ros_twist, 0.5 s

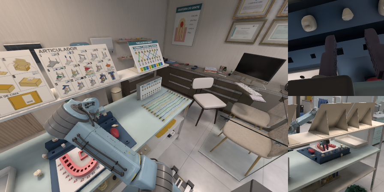R 687 33 112, 36 -3 -93, -3 -100 2, 36. Base. Camera 5 124 697, 61 -57 -56, -68 -73 0

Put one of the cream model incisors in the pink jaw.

twist: {linear: {x: 0.020, y: -0.010, z: -0.010}, angular: {x: 0.01, y: 0.04, z: 0.03}}
gripper: {position: 0.036}
cmd_vel: {linear: {x: 0.000, y: 0.000}, angular: {z: 0.000}}
